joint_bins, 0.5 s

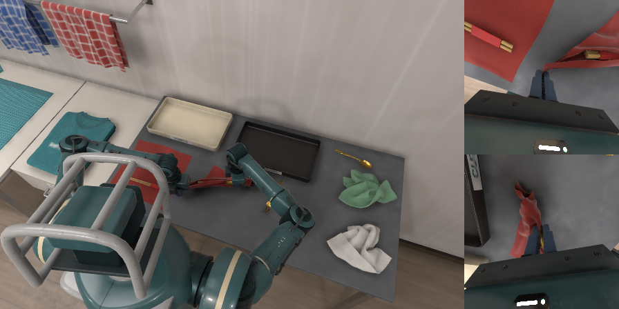R joints 63 23 -74 86 -114 93 124, 484 -82 44, -1 1 -100, -91 -42 0, 9. L joints 76 39 -97 117 72 -80 95, 369 117 47, 2 -2 -100, 26 -97 2, 3. Torso joints 446. Base. Camera -62 -287 1122, 52 21 -83, 34 -94 -3

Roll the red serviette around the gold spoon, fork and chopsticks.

128 129 128 128 128 128 127 0 128 128 128 128 128 128 128 0 128 128 128 128
